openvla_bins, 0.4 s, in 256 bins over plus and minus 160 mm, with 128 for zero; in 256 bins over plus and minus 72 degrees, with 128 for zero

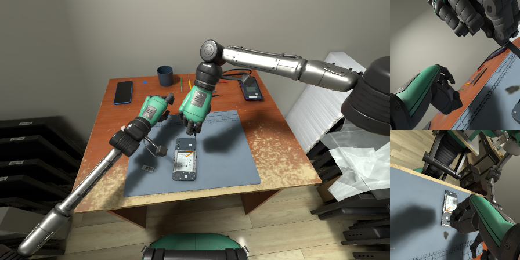R 8 -4 518, -7 53 85, -40 76 -51, 0, tips 13 38 125, 21 48 122, 4 54 123, -9 33 67, -19 34 62. L -93 -85 608, 26 -20 94, -38 88 29, 10, tips 17 -29 107, 18 -65 108, 6 -43 74, -10 -40 66, -21 -40 60. Base. Head 0 44. Camera 1258, 0 -60 -80

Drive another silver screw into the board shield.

127 128 127 128 130 130 1 128 128 128 128 128 128 128 128 128 128 128 128 128 128 128 128 128 128 128 128 128 27 128 128 128 128 128 128 128 128 128 128 128 128 128 128 128 128 128 128 128 128
